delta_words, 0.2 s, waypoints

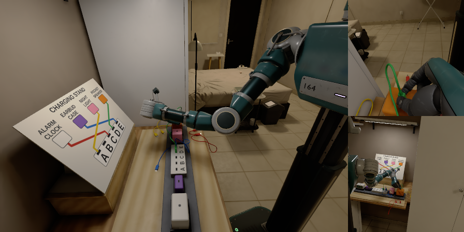R -8 428 747, 5 71 70, 100 0 -8, 0, tips 17 38 124, 16 55 125, 7 45 62, -10 43 56, -22 42 51. Base. Camera 556, -2 49 87, 100 5 0

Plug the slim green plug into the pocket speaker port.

R down 6 away 2 tipaway 0t501524489i505477489r500500500l501500500
